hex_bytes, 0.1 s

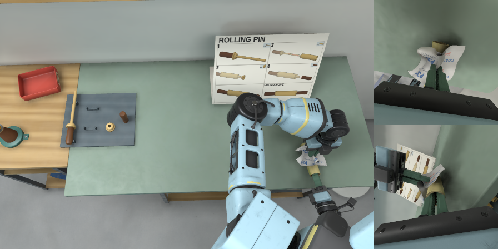R 487 1056 226, -8 19 98, 53 84 -12, 7. L 483 1036 293, 3 98 -19, 100 -1 7, 4. Base. Camera 1097, 0 93 37, 100 0 0

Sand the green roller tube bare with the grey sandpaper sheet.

8018058067FA7F784CCCC8C180D7FB800800800F18800800800
